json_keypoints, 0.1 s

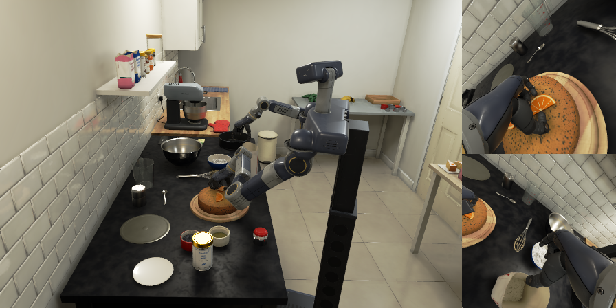R 470 -329 252, 0 1 -100, 97 26 0, 50, tips 15 2 124, 15 91 125, 6 44 74, -10 40 66, -22 39 59. L 488 -35 70, -1 0 -100, -94 -34 1, 25, tips 17 -19 106, 16 -74 107, 6 -45 63, -10 -42 56, -22 -42 51. Base. Camera -27 1431 948, 27 -88 -40, -95 -31 3
{"right": {"points": [470.3, -330.1, 372.2, 436.2, -338.1, 252.1, 503.9, -320.0, 252.2], "thumb": [14.8, 2.4, 124.5], "index": [15.1, 91.4, 125.2], "middle": [6.3, 43.6, 74.3], "ring": [-9.6, 40.1, 66.1], "little": [-21.6, 39.0, 59.4]}, "left": {"points": [488.2, -35.0, 190.3, 466.4, -42.8, 70.4, 508.7, -27.4, 70.2], "thumb": [16.5, -19.4, 106.4], "index": [16.4, -74.2, 107.1], "middle": [6.0, -44.9, 62.9], "ring": [-10.4, -42.0, 56.4], "little": [-22.2, -41.8, 51.3]}, "base": [0.0, 0.0, 0.000]}

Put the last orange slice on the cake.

{"right": {"points": [470.3, -329.8, 372.2, 436.0, -338.0, 252.2, 504.1, -319.8, 252.2], "thumb": [14.6, 2.7, 124.5], "index": [15.2, 91.5, 125.2], "middle": [6.3, 43.7, 74.4], "ring": [-9.6, 40.1, 66.2], "little": [-21.4, 39.0, 59.5]}, "left": {"points": [487.7, -34.7, 189.5, 463.1, -43.4, 69.6, 510.7, -26.1, 69.3], "thumb": [14.5, -14.4, 106.4], "index": [15.8, -78.3, 107.0], "middle": [6.0, -44.2, 68.4], "ring": [-10.4, -41.0, 62.4], "little": [-22.2, -40.8, 54.3]}, "base": [0.1, 0.1, 0.000]}
